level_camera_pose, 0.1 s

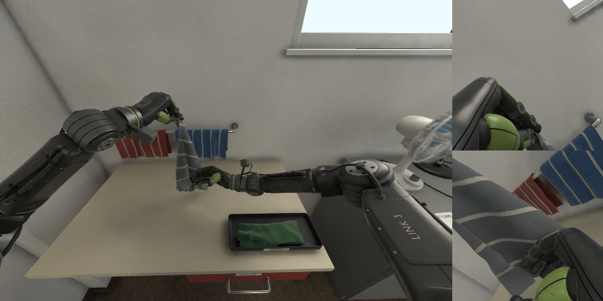R -118 412 395, -92 10 -38, -38 0 93, 36, tips 15 21 125, 21 72 126, 4 72 125, -13 73 121, -27 75 109. L -149 184 447, 31 66 68, -27 75 -60, 0, tips 12 -43 124, 22 -48 125, 2 -48 126, -13 -47 122, -28 -49 109. Base. Head 0 34. Camera 1380, 0 57 82, 100 0 0
R471603349408510462462500593036t500500500i500500500m500500500r500500500l500500500 L463546362531566568473575440000t500500500i500500500m500500500r500500500l500500500 B500500500 E500500

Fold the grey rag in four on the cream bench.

R470603348408510463462500593036 Lt506472486i497516493m503509496l500499500
